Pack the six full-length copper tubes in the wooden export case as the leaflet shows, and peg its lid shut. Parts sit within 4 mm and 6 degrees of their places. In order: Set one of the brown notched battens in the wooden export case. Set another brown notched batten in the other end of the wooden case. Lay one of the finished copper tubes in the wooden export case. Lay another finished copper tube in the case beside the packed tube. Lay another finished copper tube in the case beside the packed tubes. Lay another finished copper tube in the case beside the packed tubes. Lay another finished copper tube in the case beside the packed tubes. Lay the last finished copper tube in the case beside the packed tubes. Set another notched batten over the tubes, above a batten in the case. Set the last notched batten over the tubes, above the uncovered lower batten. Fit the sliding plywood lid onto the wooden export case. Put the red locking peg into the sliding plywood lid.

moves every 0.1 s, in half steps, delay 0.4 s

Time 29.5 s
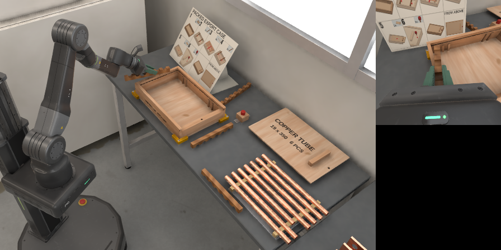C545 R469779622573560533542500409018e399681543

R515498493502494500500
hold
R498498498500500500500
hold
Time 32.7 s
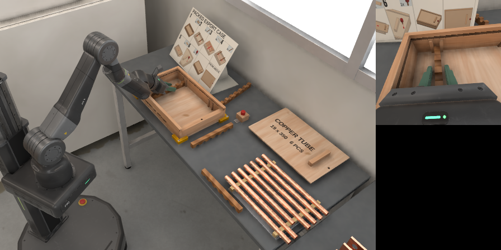C545 R489799618567557547558500418031e423692541

R509450485500498502500
R521444470498498504503
R537450447494498505500
R550466430489500507500
R559478419487500509500
R559486417487500509500
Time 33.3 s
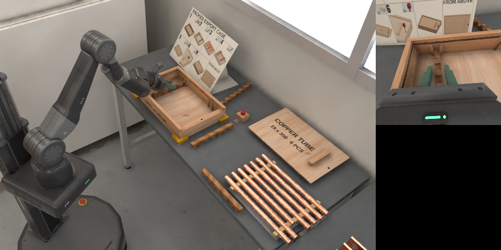C545 R490792616566558548558500419031e421686535

R559490417489498509500
R557494417491494509500
R557494417493492509500
R555494416497492510500
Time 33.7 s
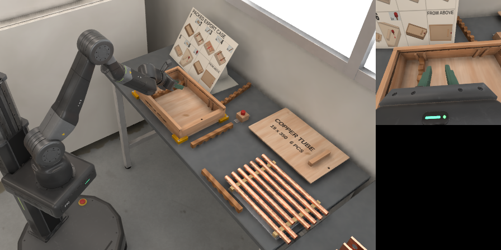C545 R500785603563564544559497419034e422682527

R555494418499492506500
R555492418502492504500
R555492418502492502500
R555492418502492500500
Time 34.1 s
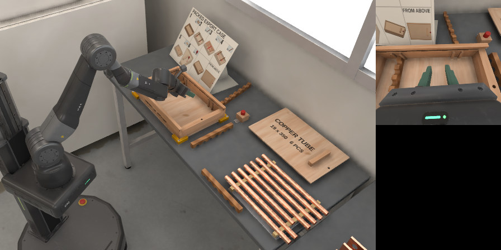C545 R513783585556572541562496422034e427681517

R551492424502492498500
R544492433502494498500
R532494451502496498500
R519496469
